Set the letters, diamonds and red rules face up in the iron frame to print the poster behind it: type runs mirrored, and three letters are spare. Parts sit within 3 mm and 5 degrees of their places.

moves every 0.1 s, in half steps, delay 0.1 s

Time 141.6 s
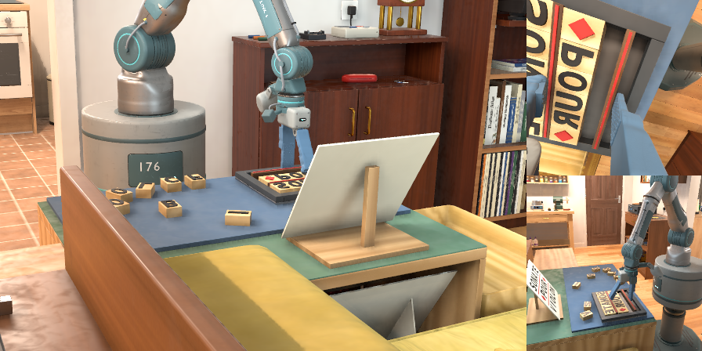C516 R522622681500600499456501590090e477479713

R512500474
R512498470
R512498474
R507498483
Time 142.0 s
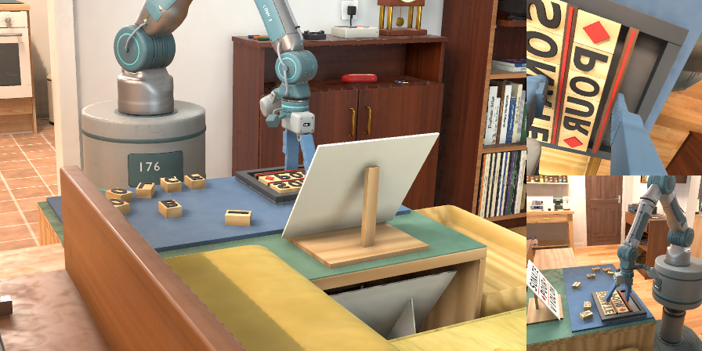C516 R524623676500600500456500590090e479482710

R502496494
hold
hold
hold
R497478505
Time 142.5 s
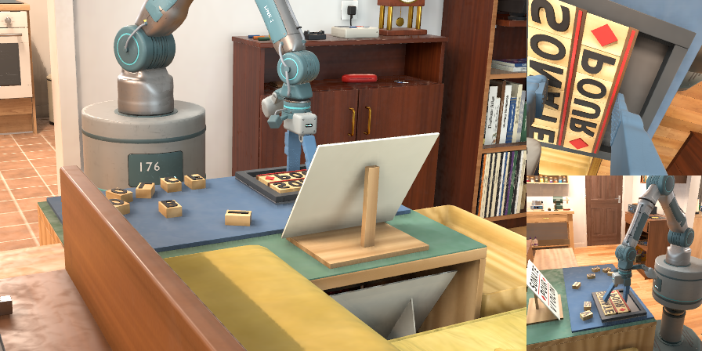C516 R525623675500600500456500590090e479483709

R497458508
R506446499500508500500
R521452483500522500500
R548464455500544500500
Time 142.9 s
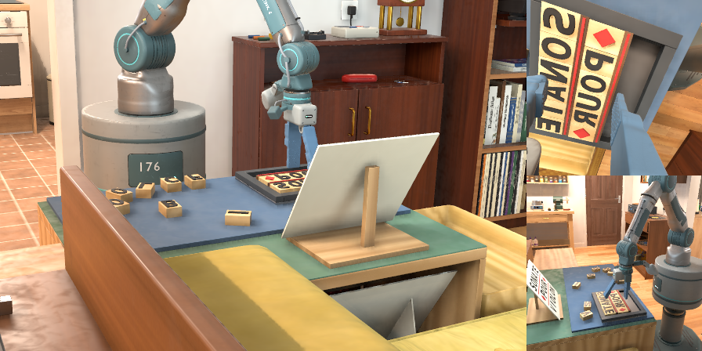C516 R525617675500600499457501590090e477479712

R572478434500564500460
R590490418500580500460
R600496410500588500460
R601500408498590499460
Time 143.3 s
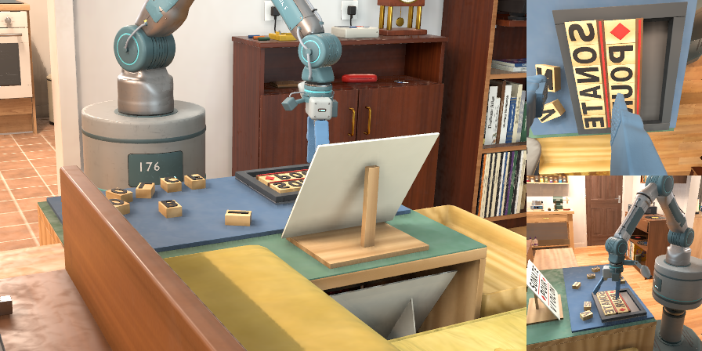C516 R538612663500600500497500600085e481485707

R596504412498586499478
R580510426497574498500
R563514441498558496500
R542516461498538496500
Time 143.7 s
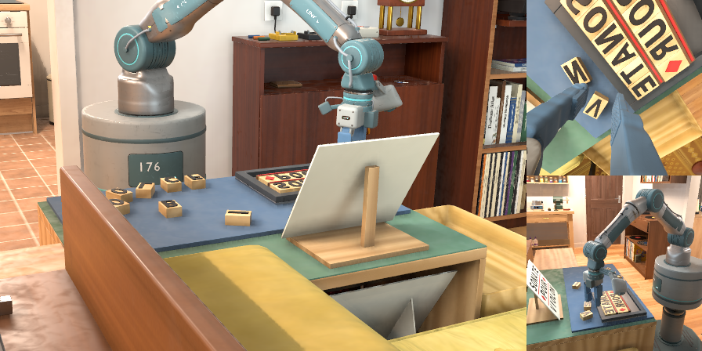C516 R557613645499600501554500584041e492503697

R526514474498524496500
R512510489
R502506497
R499502502498500499500
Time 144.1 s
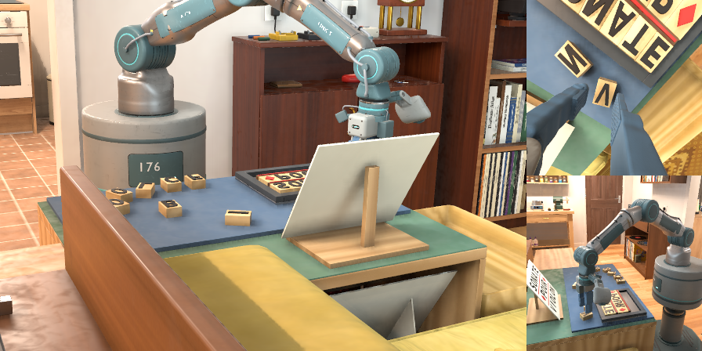C516 R564616639500600500570500571041e496513693

hold
hold
hold
R497508501
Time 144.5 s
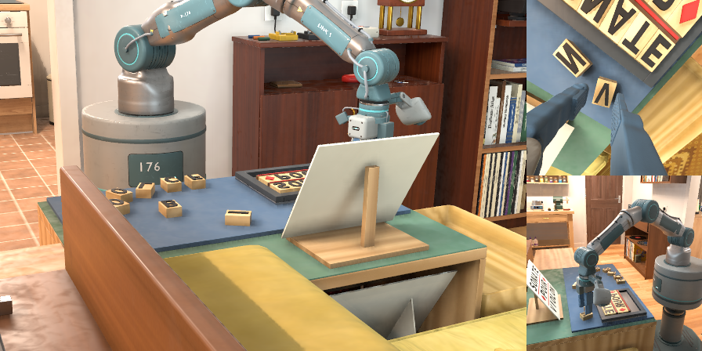C516 R564617639500600499570500571041e496513694

R499520502
R497530501
R496528499
R496520499
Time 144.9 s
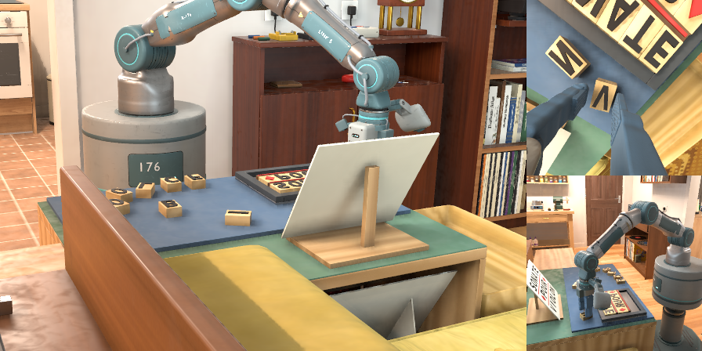C516 R564621639500600499570500571041e497515693

R497512501
R497504501
R497500501
hold
